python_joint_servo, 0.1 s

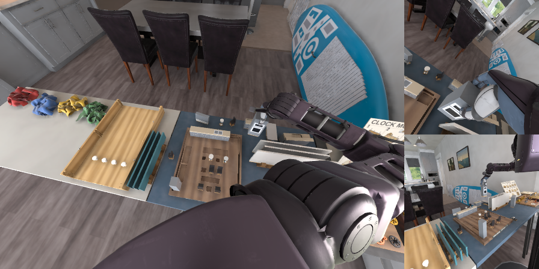R joints -43 68 34 132 36 -81 72, 340 -420 285, -1 0 -100, 73 -69 -1, 37, tips 13 14 104, 20 63 105, 5 64 105, -9 36 47, -18 35 43. Torso joints 802. Base. Head -25 58. Camera 113 -34 748, 48 -22 -85, -42 -91 0
arm.servo_j([-0.745, 1.180, 0.596, 2.298, 0.625, -1.419, 1.256])
arm.gripper.move(0.037)
arm.move_thumb(0.013, 0.014, 0.104)
arm.move_index(0.020, 0.063, 0.105)
arm.move_middle(0.005, 0.064, 0.105)
arm.move_ring(-0.009, 0.036, 0.047)
arm.move_little(-0.018, 0.035, 0.043)
torso.move(0.802)
base.move(0.000, 0.000, 0.000)
head.move(-0.435, 1.011)

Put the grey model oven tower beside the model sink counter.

arm.servo_j([-0.746, 1.178, 0.599, 2.301, 0.625, -1.420, 1.255])
arm.gripper.move(0.022)
arm.move_thumb(0.014, 0.037, 0.099)
arm.move_index(0.019, 0.052, 0.103)
arm.move_middle(0.005, 0.054, 0.102)
arm.move_little(-0.018, 0.036, 0.043)
base.move(0.007, -0.010, 0.084)
head.move(-0.432, 1.012)
